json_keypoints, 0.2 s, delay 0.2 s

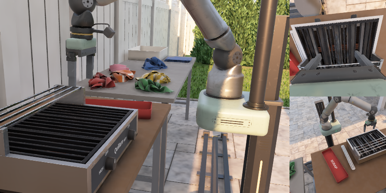R 484 419 254, 4 0 -100, 2 100 0, 110. Camera 111 1259 441, 20 -95 -26, -98 -21 3
{"arm": {"points": [479.4, 419.5, 373.6, 482.8, 354.3, 253.8, 485.1, 484.3, 253.6]}}

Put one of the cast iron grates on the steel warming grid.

{"arm": {"points": [505.3, 419.1, 286.6, 520.4, 353.3, 168.0, 522.9, 483.3, 167.4]}}
